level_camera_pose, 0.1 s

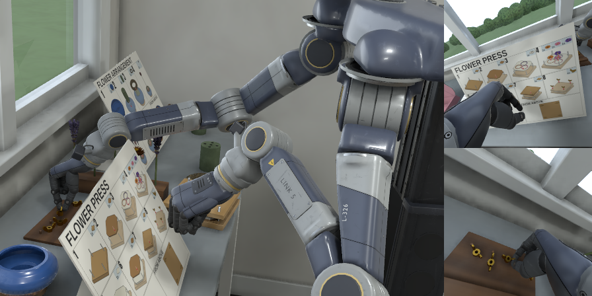R -329 698 1299, -5 99 -13, -93 0 36, 0, tips 15 39 124, 17 52 126, 6 44 69, -10 40 61, -21 39 55. L -16 554 979, -5 97 25, 98 0 19, 0, tips 14 -38 125, 16 -55 126, 6 -43 74, -10 -40 66, -22 -39 60. Base. Camera 730, 3 37 93, 100 -9 0
R418674575495599487407500536000t500500500i500500500m500500500r500500500l500500500 L496638495495597525598500519000t500500500i500500500m500500500r500500500l500500500 B500500500

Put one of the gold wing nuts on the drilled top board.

R418670575495599487406500534000t501510496i501490496m500500498r500500498l500500499 Li499500500
